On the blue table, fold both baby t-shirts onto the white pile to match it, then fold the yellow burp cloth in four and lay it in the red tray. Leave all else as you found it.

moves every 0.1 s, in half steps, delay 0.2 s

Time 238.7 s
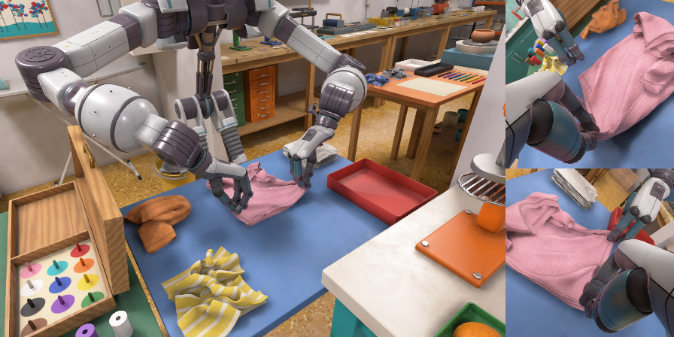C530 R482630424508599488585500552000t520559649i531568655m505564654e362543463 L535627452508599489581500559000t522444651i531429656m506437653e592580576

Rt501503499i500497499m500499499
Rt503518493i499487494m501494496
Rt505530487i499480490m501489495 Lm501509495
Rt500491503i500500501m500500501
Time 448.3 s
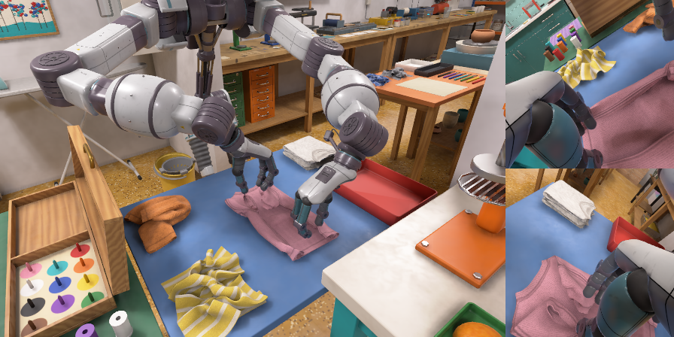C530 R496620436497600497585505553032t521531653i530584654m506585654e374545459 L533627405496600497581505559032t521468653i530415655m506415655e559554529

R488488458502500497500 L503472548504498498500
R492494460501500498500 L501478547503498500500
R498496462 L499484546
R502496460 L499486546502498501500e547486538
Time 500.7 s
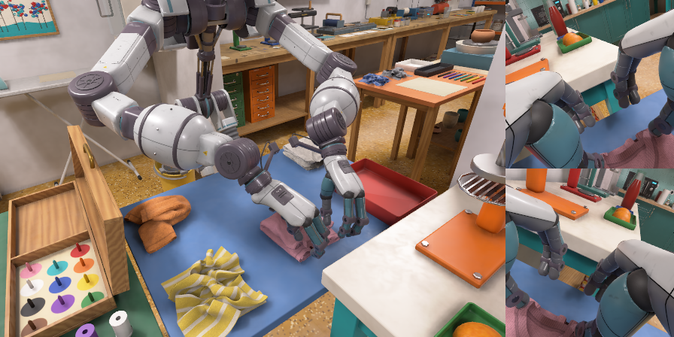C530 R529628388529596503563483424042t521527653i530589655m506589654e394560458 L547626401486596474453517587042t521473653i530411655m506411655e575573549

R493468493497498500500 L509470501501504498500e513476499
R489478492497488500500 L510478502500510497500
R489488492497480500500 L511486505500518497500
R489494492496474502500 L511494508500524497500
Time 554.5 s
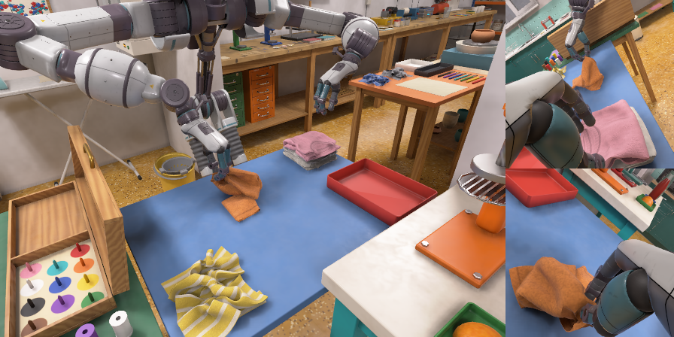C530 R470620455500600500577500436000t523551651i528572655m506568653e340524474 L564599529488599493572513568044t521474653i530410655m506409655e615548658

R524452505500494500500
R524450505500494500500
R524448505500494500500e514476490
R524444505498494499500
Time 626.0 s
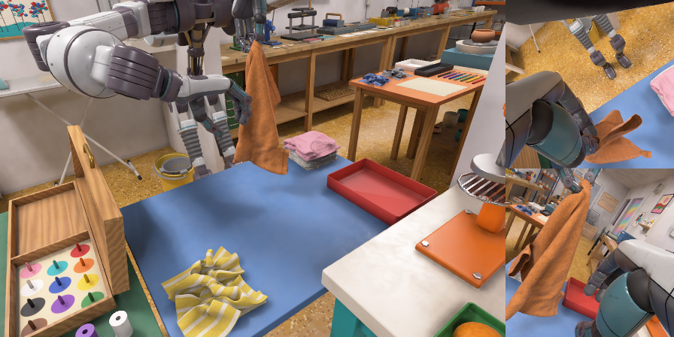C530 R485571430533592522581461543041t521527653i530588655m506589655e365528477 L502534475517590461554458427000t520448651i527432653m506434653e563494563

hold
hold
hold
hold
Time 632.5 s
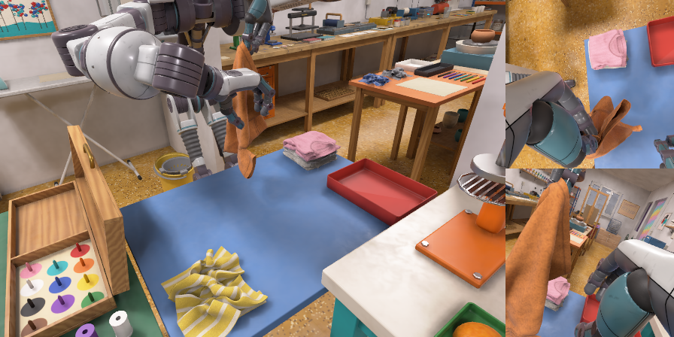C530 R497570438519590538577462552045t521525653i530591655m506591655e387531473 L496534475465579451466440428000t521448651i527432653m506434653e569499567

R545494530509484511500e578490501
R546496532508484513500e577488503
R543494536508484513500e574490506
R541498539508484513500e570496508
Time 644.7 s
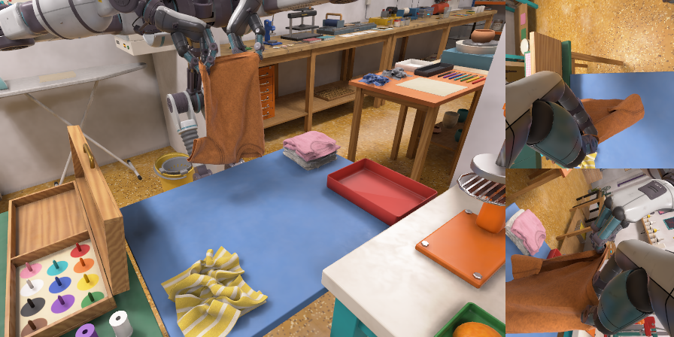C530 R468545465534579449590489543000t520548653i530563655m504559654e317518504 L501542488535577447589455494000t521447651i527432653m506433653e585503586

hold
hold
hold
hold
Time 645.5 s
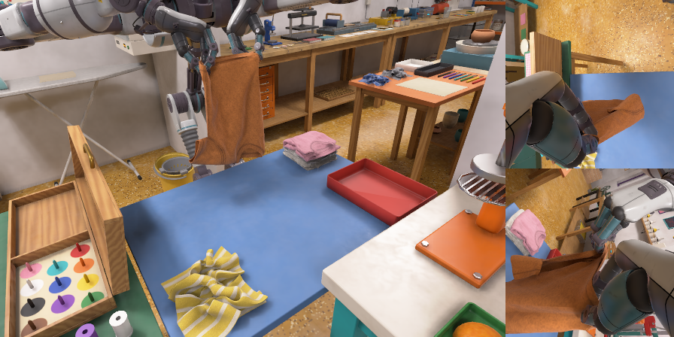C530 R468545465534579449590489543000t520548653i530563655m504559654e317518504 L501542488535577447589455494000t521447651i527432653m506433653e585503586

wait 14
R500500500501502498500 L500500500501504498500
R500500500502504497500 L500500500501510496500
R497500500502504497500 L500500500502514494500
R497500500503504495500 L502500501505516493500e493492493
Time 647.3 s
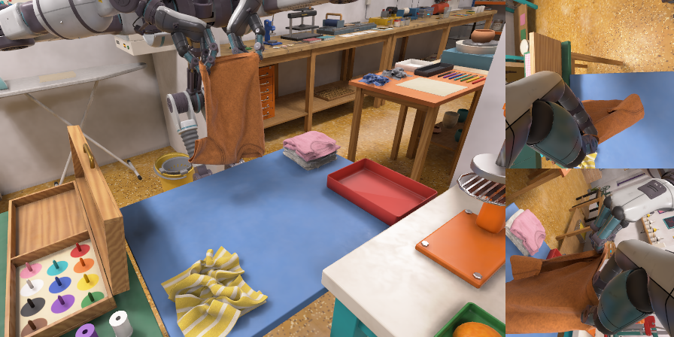C530 R468545465534579449590489542000t520548653i530563655m504559654e317518504 L501542488535577446589454492000t521447651i527432653m506434653e585503586

R500500500505506493500 L502500501506518492500
R500500500505506493500 L500498500507520490500
R499500502505506493500 L500500500507522490500
R499498502505508493500 L500498497507524490500
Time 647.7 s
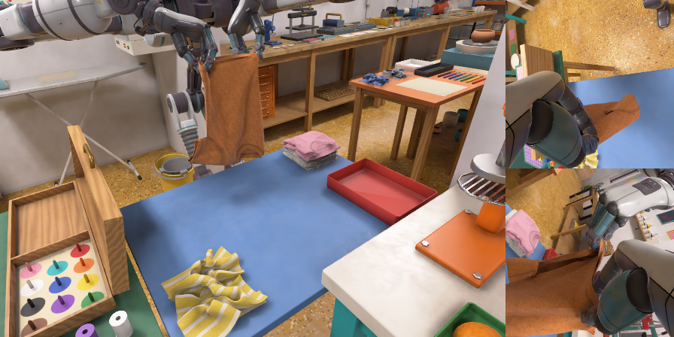C530 R468545465535579450591484539000t520548653i530563655m504559654e316519505 L501542488532576444584450481000t521447651i527432653m506434653e584502585

R499498502506508492500 L500500500508524489500
R499498502504508491500 L500498500508524489500
R500500500504508491500 L500498500508526489500e486486485
R500500500506508492500 L500498500506526487500
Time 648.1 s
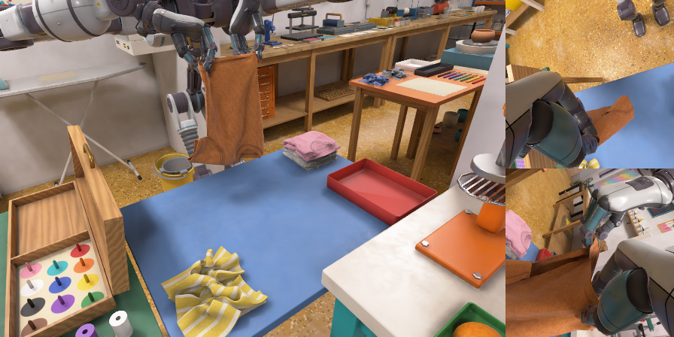C530 R468545465536579451592479534000t520548653i530563655m504559654e314519506 L501542487529577443577446466000t521447651i527432653m506434653e582501581

R500500500506508492500 L500500500505524489500
R499500502505508493500 L501500498507524490500
R499500502505508493500 L501500498507522490500
R500498500505508493500 L500498500507522490500
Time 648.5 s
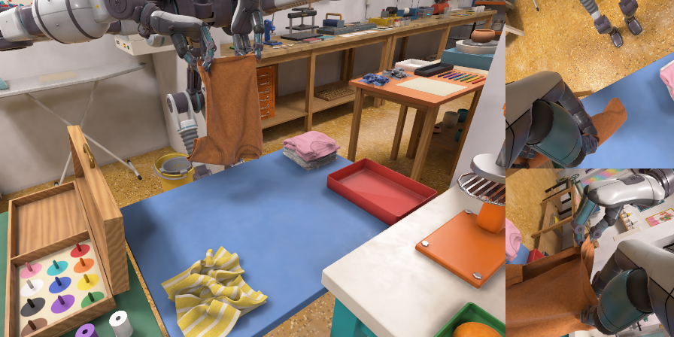C530 R468545466538579452592471526000t520548653i530563655m504559654e313519508 L501542487524578442562442448000t521447651i527432653m506434653e579500579

R500500500505506493500 L500500500507520490500
R500500500502506494500 L500498500506518492500
R500500500501506496500 L500500500505514493500
R499500502502504497500 L500500500502510494500e493490495
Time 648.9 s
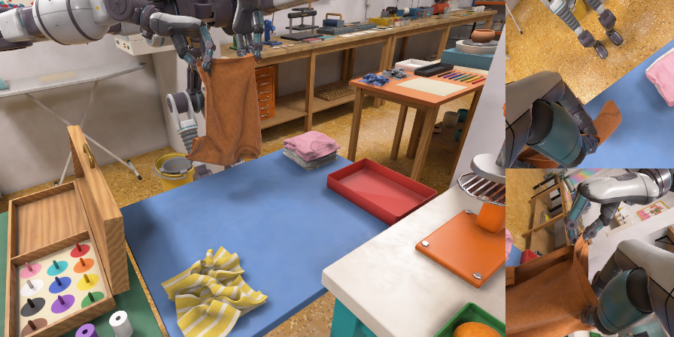C530 R468545466539579453592466520000t520548653i530563655m504559654e312520509 L501542487519579442549441436000t521447651i527432653m506434653e577499576

L500500500501506496500
hold
R500500500
hold
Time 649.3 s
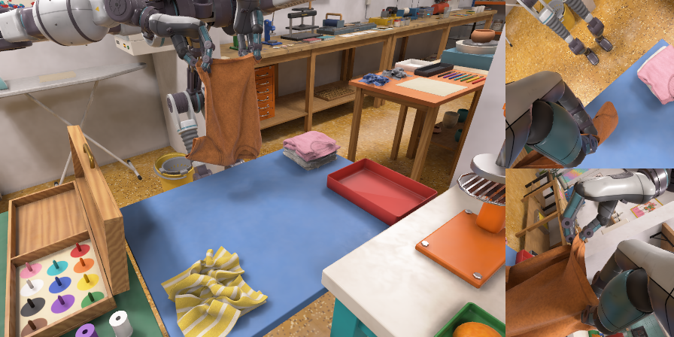C530 R467545466540579453592464517000t520548653i530563655m504559654e311520510 L501542487518580442541440431000t521447651i527432653m506434653e575497575

hold
hold
hold
hold
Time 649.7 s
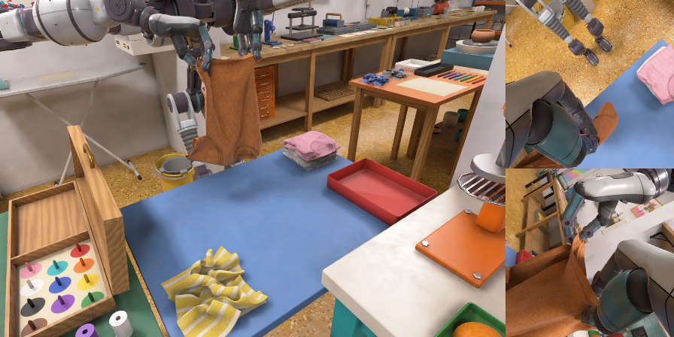C530 R467545466540579453592464517000t520548653i530563655m504559654e311520510 L501542487518580442540440431000t521447651i527432653m506434653e575497575

R501508496503502500500 L501508498502498501500
R503516492506502502500 L502518497500494503500
R502522490508502503500 L505526493500490503500
R503524485508504503500 L507526493498488503500
R503526485509504501500 L506528492498488503500
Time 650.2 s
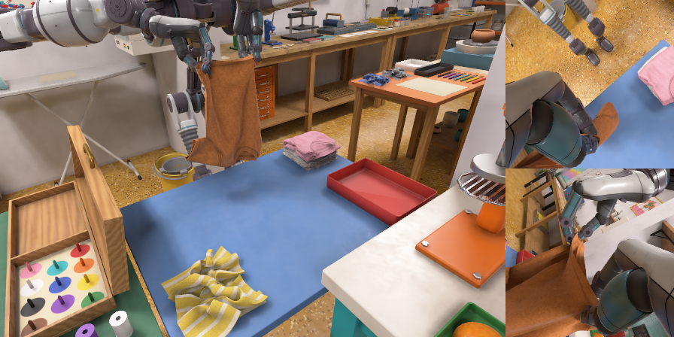C530 R467546465539580454592464515000t520548653i530563655m504559654e311520510 L501543487518580443542441431000t521447651i527432653m506434653e575499574

R506528485510504502500 L507530490499488504500e507512505
R507530483510504502500 L508532489499486504500
R509532480509504501500e512498486 L510532485498486506500
R512532479506504502500 L512534484499486509500
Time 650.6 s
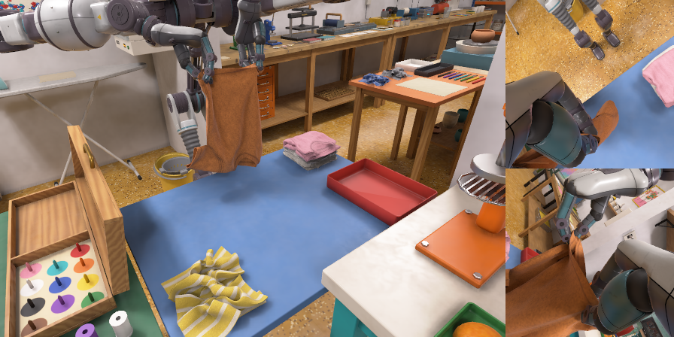C530 R468552462536583458593465511000t520548653i530563655m504559654e313521507 L503550485521580444550442436000t521447651i527432653m506434653e576502575

R515530476503504500500 L515534479498486510500
R517534475 L517534475496486509500
R518534471501502498500 L518534474496486509500
R519532469503504500500 L521532471496486509500
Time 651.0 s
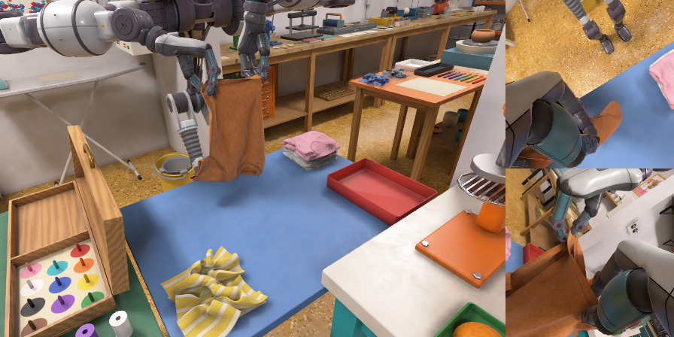C530 R471559458535586462593465506000t520548653i530563655m504559654e317521504 L505557481523581446560444443000t521447651i527432653m506434653e578507575

R520534468 L523534467496486512500
R523534467500502500500 L524534466496486512500e507526505
R523532465501504498500 L523534467495486511500
R521534466 L520532468496486509500
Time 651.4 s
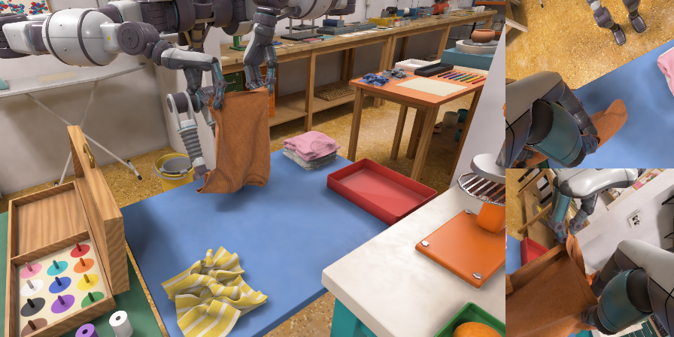C530 R474565453534586463593465504000t520548653i530563655m504559654e322523500 L509563476523581446568447450000t521447651i527432653m506434653e579514576

R519534469503502500500 L519534469498486510500
R519534469504502501500e525504481 L519536469498486510500
R520534468e528502481 L521536471498488510500
R521532471502502501500 L521534471499488512500
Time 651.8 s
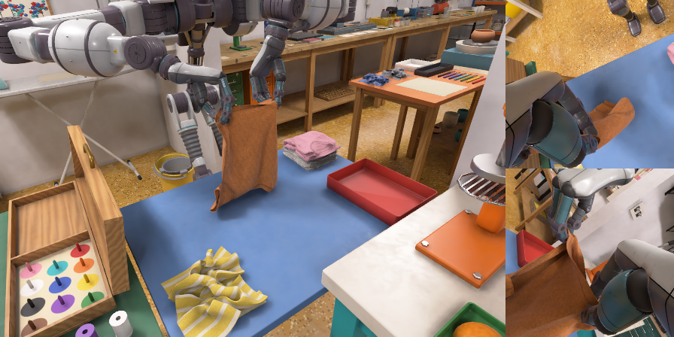C530 R480574445534587463593464502000t520548653i530563655m504559654e328526495 L514571468522582447578453460000t521447651i527432653m506434653e579520576

R518534471503502502500 L520536472500488510500
R518532471504502501500 L518534474499488509500
R517532473504502501500 L518530474499488509500
R516530474 L517530475499488509500
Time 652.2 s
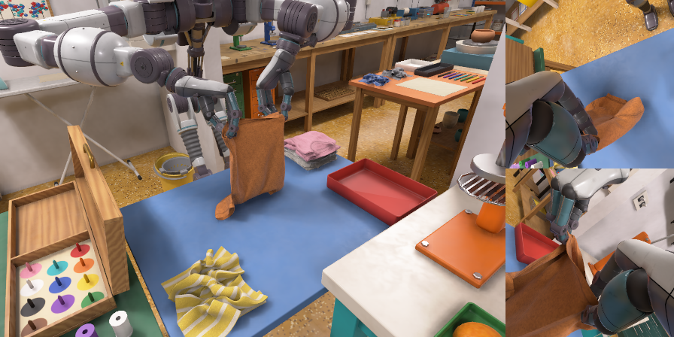C530 R484581439532588465594465500000t520548653i530563655m504559654e334527491 L518579462520584449585460467000t521447651i527432653m506434653e578526575

R516526474502502501500 L517528475499490509500
R516526477502502501500 L515528479500492507500e497516498
R513526478502502501500 L514524480498492506500e497512498
R511524481502502501500 L513520482498492506500e497514498
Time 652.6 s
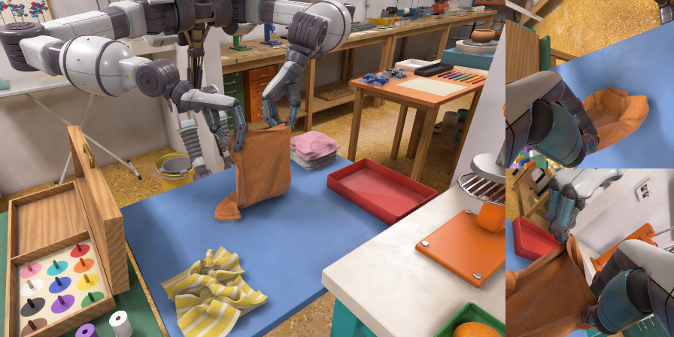C530 R488588433532589467594466498000t520548653i530563655m504559654e340530488 L522585456519585451590465475000t521447651i527432653m506434653e577532574

R510518483502502501500 L510520483498492506500
R509516487 L509520487499492504500
R508512489503500500500 L508514489499494504500
R505508493 L506506492
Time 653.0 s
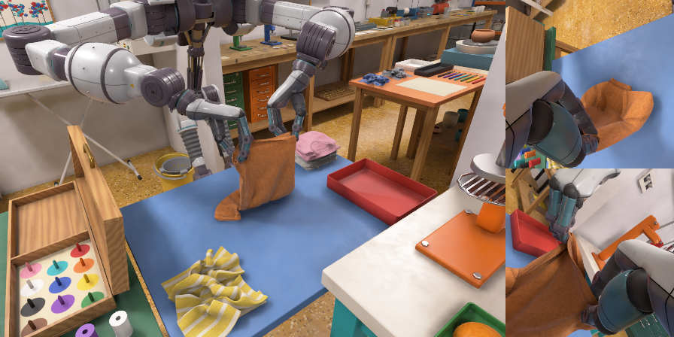C530 R490593429530590469594467496000t520548653i530563655m504559654e344532486 L525590452518586451593470480000t521447651i527432653m506434653e576535574

R500504497500502500500
hold
hold
R500500500
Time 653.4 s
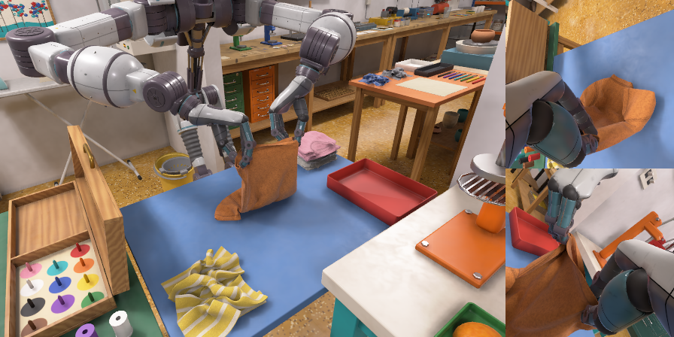C530 R491595427530590469594467495000t520548653i530563655m504559654e346532485 L526592450517586452594472483000t521447651i527432653m506434653e576537573

hold
hold
hold
hold
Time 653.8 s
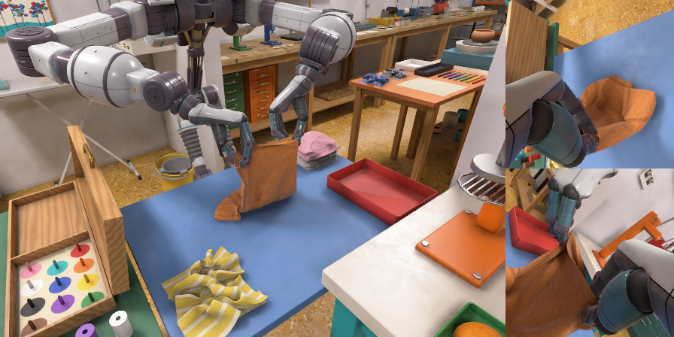C530 R491595427530590469594467495000t520548653i530563655m504559654e346532485 L526592451517586452594471483000t521447651i527432653m506434653e576537573

R499498502 L498500503 B501500500
R497498505 L497500505 B503500500
R494500508 L497500508 B505500500
R493502510 L495502511 B506500500
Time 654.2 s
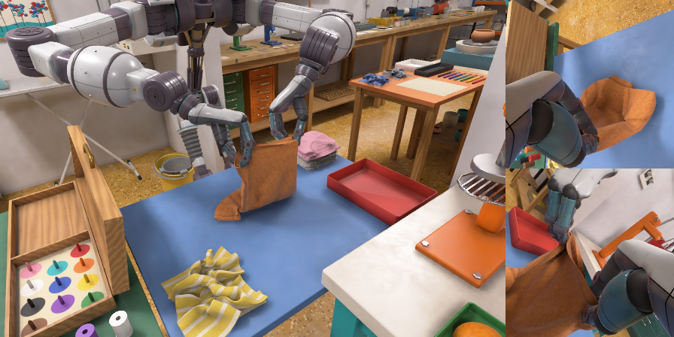C530 R491595427530590469594467495000t520548653i530563655m504559654e346532485 L526592451517586452594471483000t521447651i527432653m506434653e576537573

R491502513 L491502513 B508500500
R490500517 L488500516 B510500500
R488500521e485490507 L486498520 B512500500
R487502522 L485502521 B513500500
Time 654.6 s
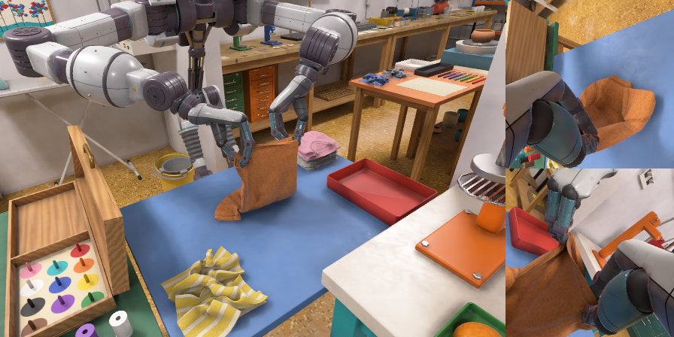C530 R491595428530590469594467495000t520548653i530563655m504559654e345532484 L526592451517586451594471483000t521447651i527432653m506434653e579537573

R484500523 L485502524 B515500500
R483502525 L484500526e511494512 B516500500
R483500525 L483498525e511492512 B516500500
R482500526 L482500526e511496512 B516500500
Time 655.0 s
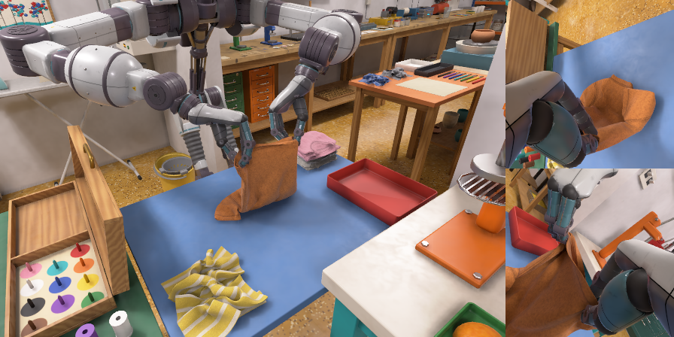C530 R491595428530590469594467495000t520548653i530563655m504559654e344531481 L526592451517586451594471483000t521447651i527432653m506434653e584537571

R482502529 L482502529 B516500500
R483500527 L483498527 B516500500
R482500526 L483498525 B516500500
R484500526 L483502525 B515500500
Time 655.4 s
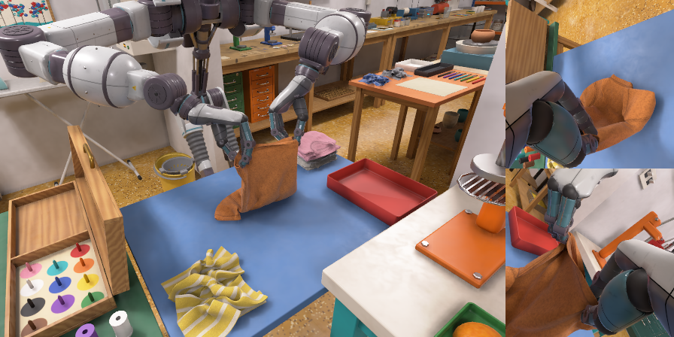C530 R491595427530590469594467495000t520548653i530563655m504559654e343531478 L526592451517586451594471483000t521447651i527432653m506434653e590536568

R484500523 L484500523 B514500500
R487500522 L485500521 B513500500
R488498521 L486498520 B512500500
R488500516 L490500517 B510500500
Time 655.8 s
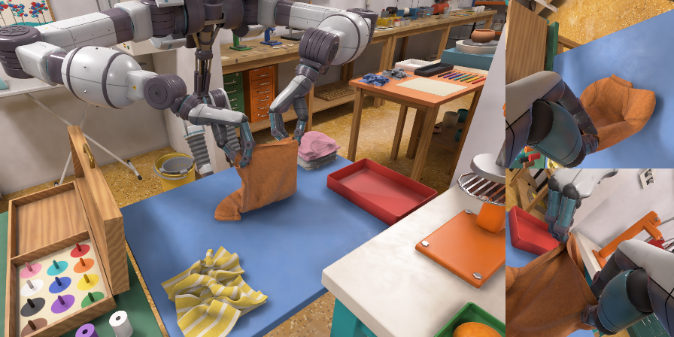C530 R491595427530590469594467495000t520548653i530563655m504559654e343531476 L526592451517586451594471483000t521447651i527432653m506434653e595537565

R491500513 L491500513e504492505 B508500500
R492500511 L493500510 B506500500
R494498508 L494498508 B505500500
R497502505
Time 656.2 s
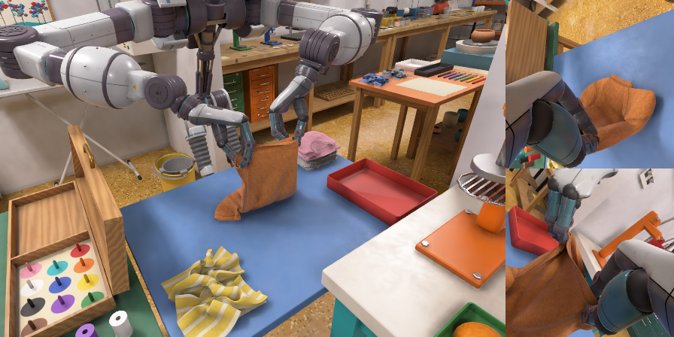C530 R491595427530590469594467495000t520548653i530563655m504559654e342530474 L526592450517586452594471483000t521447651i527432653m506434653e599536563

R499500502
hold
L499498502
hold
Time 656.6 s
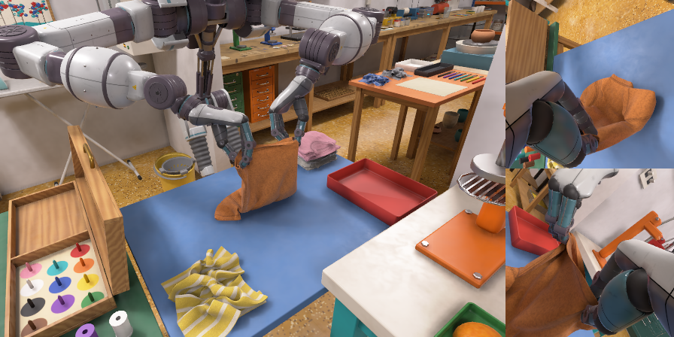C530 R491595427530590469594467495000t520548653i530563655m504559654e342530474 L526593450517586452594471483000t521447651i527432653m506434653e600536562

hold
hold
R503504495 L503504495
R506508492 L506508492500498503500
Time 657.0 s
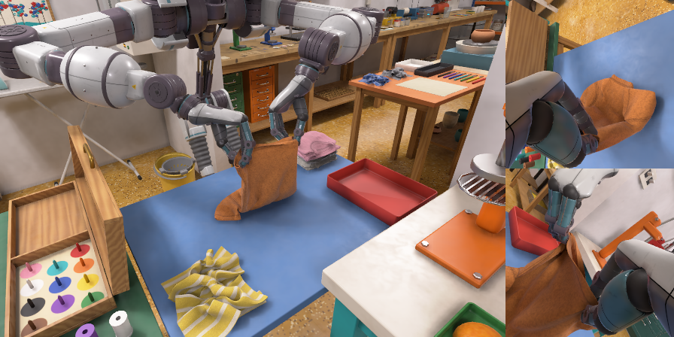C530 R491595427530590469594467495000t520548653i530563655m504559654e342530474 L526592451517586452594471483000t521447651i527432653m506434653e600536562

R505514489502500501500 L507514490500496503500
R506516487 L508516489500494503500
R510516485502500501500 L510516485502494504500
R510516483503502502500 L512518484501494506500
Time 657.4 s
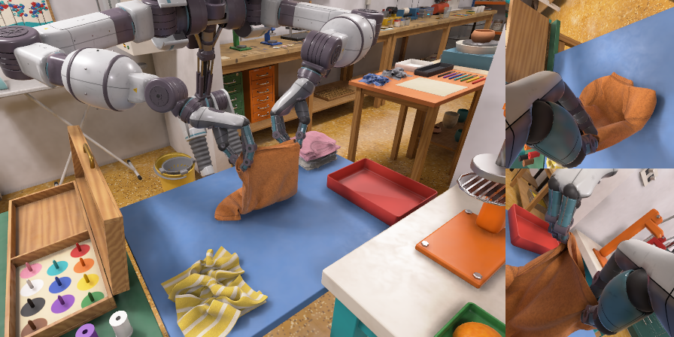C530 R492597426530591470594468495000t520548653i530563655m504559654e343531473 L527594449517586452595473484000t521447651i527432653m506434653e600537562

R510518483 L510520483499494504500
R511520481502500501500 L513520482499494504500
R512522479503500500500 L514520480501494506500
R511522478504500501500 L514524480501494506500
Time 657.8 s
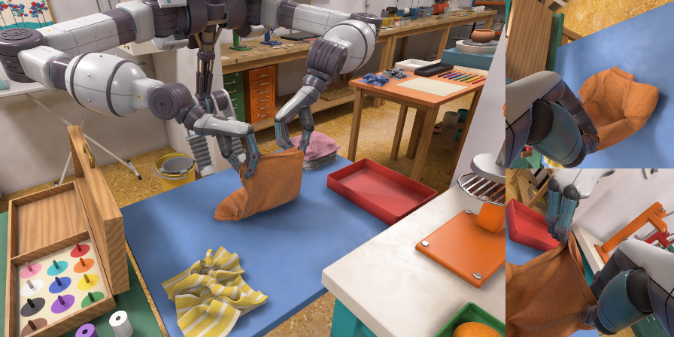C530 R494601422528591471595469494000t520548653i530563655m504559654e347532471 L529598445516587454596476488000t521447651i527432653m506434653e599540561

R513526478503500502500 L514526480501492506500
R515524476503502502500 L516524477501492506500e493510493
R515526476 L517526475501492506500
R515526476503502502500 L516526477501492506500i502520491
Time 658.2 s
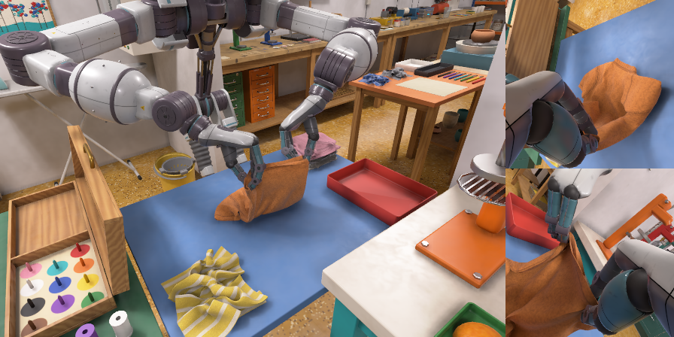C530 R497606417527592474595470493000t520548653i530563655m504559654e352534468 L532603441515588456598480493000t521447651i527432653m506434653e597544560

R513528475e528504485 L515528479501492506500
R515526476503500502500 L517526475501492506500
R516526474 L517526475501490506500
R517526475504500501500 L517528475503490507500
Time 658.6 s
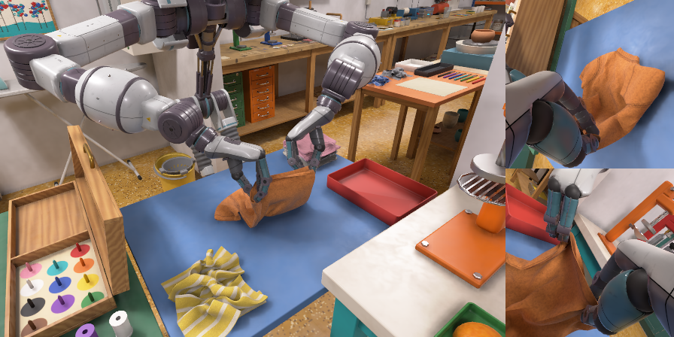C530 R500612412526594476595472491000t520548653i530563655m504559654e358536465 L536609436513590458599485498000t522447651i530432653m506434653e595547558

R516528474504500501500 L517528475503492507500
R516526474505500503500 L517526475503494507500
R516528474505500503500 L517528475503494507500
R517524475505500503500 L516528477504492505500
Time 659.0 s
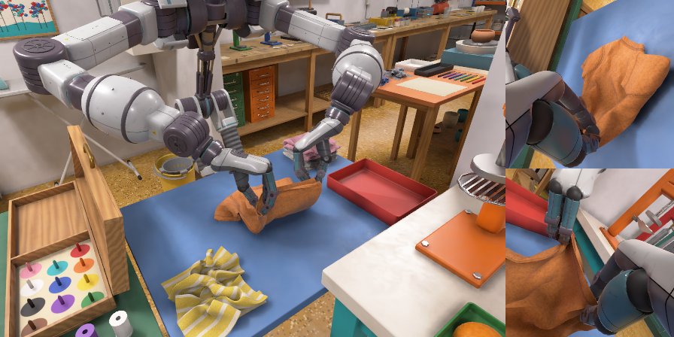C530 R504618407525595479596473491000t520548653i530563655m504559654e364538462 L539615431511591460599490504000t522447651i531433653m506434653e592552556

R516526474505500503500 L516526477504492505500e479508481
R515524476505500503500 L516524477504494505500e479506481
R513524478505500503500 L515524479504494505500
R515524479505500503500 L514526480505494506500
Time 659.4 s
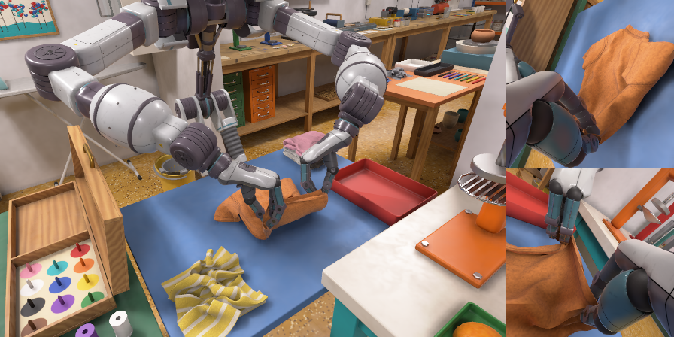C530 R507623402522596483597476490000t520548653i530563655m504559654e371542459 L543621426509593464599494509000t522447651i531433653m506434653e587555552

R513520478505500503500 L515520479503492507500
R512520479505500503500 L513520478504492505500
R512518479503500502500 L514520480504492505500
R513516482503498502500e532506493 L511516481504492505500
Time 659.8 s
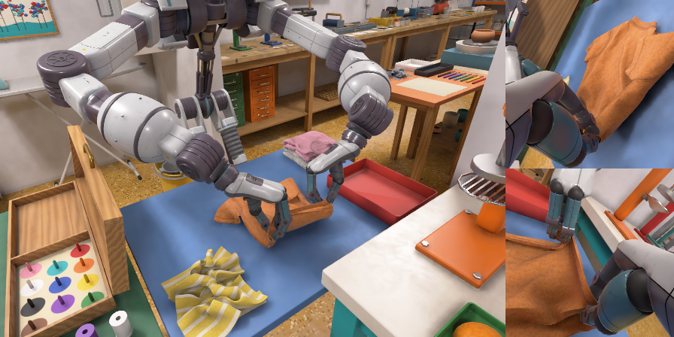C530 R510628398519597487597479489000t520548653i530563655m504559654e378546458 L546626421506594467599499513000t522447651i531433653m506434653e582558548

R509516484505498503500e529504494 L513516485504492505500
R510512485503500502500e525508496 L509514487504492505500
R508512486503500502500 L510514490503492502500
R508508489 L505508489502494501500
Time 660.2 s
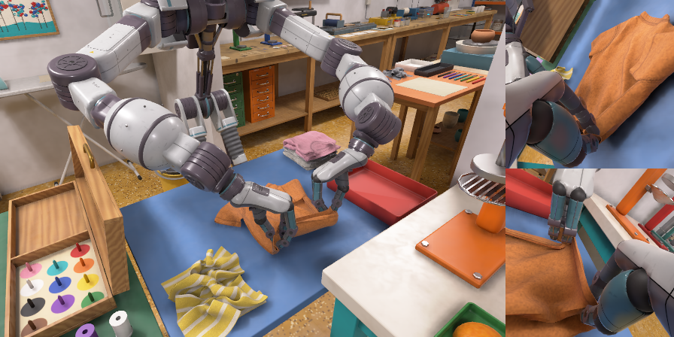C530 R512632394517598491598482489000t520548653i530563655m504559654e385548456 L548629418503596471598503518000t522447651i531433653m506434653e577559544

R503504492 L505504493
hold
L502500501500500500500
L500498500
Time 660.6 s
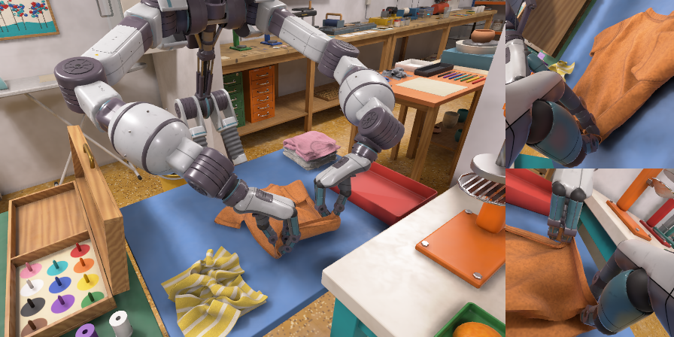C530 R514634392516598492598483489000t520548653i530563655m504559654e389550456 L549631416503596472598503521000t522447651i531433653m506434653e574560542

hold
hold
R500500500502500501500
hold
hold
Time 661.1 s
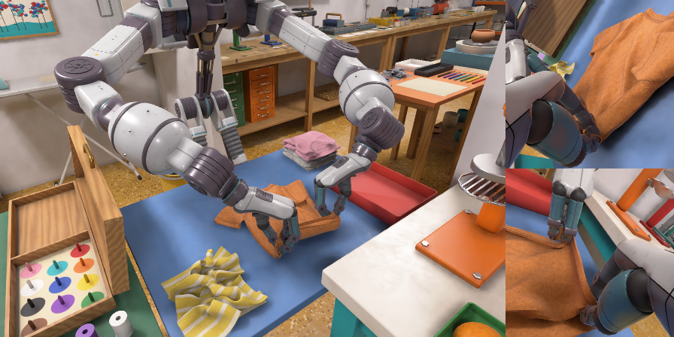C530 R514633392516598492598483489000t520548653i530563655m504559654e389550456 L549631416503596472598503521000t522447651i531433653m506434653e574560542

hold
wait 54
R499502502500506500500
R499504502501512498500
R497504500503516500500
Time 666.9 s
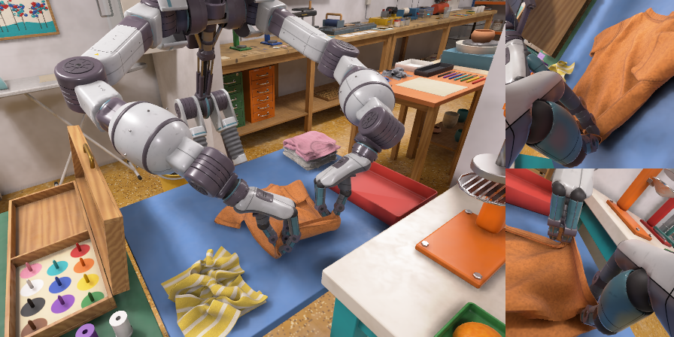C530 R514633392516598492598483489000t520548653i530563655m504559654e389550456 L549631416503596472598503521000t522447651i531433653m506434653e574560542

R496504502503520500500 L500502500
R498504503503524500500
R498506503504526501500 L500502500
R498506503504526501500e500466493
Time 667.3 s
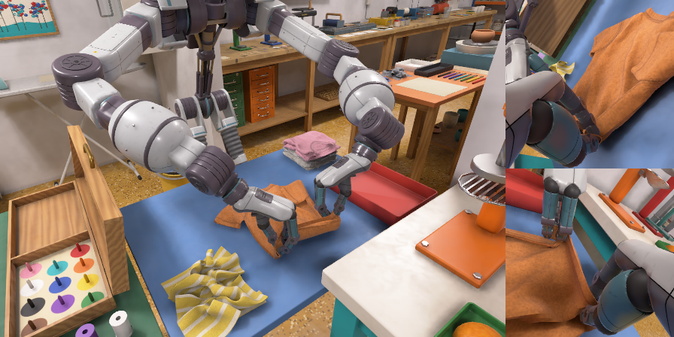C530 R514634393515598492596483478000t520548653i530563655m504559654e387547456 L549631416503596472598503521000t522447651i531433653m506434653e574560542

R498506503504528498500 L501502498
R498508503504528498500
R498506503506528499500 L498500499
R496506502504528501500
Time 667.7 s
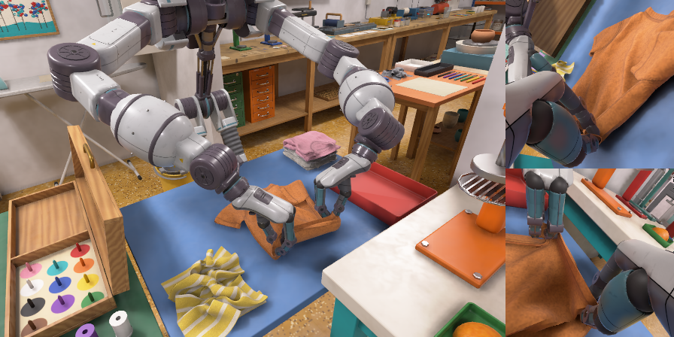C530 R513635393514599492590484459000t520548653i530563655m504559654e387541454 L549632416503596472598503521000t522447651i531433653m506434653e574560542

R498506503503526500500 L500502500
R499504502503524500500 L500502500
R499504502503522500500
R498502499501518498500
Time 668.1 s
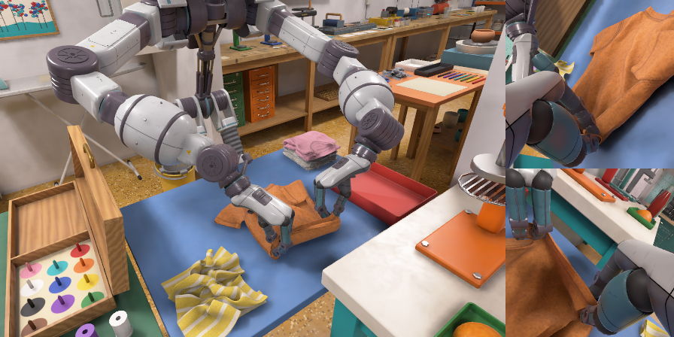C530 R512637394513599493580485441000t520548653i530563655m504559654e385544455 L549632416503596472598503521000t522447651i531433653m506434653e573560542

R499504502501514498500 L500502500
R499502502500508500500
hold
hold
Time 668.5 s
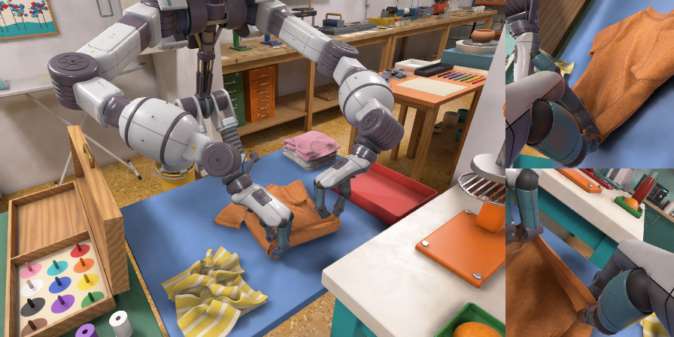C530 R512637394513599493571485431000t520548653i530563655m504559654e385548456 L549632416503596472598503521000t522447651i531433653m506434653e573561542

hold
R501500498
R502500497t505531487i498478490m503492495
R503500495t503516494i499493496m502500498
R505500496t502505499i499501499m501504500
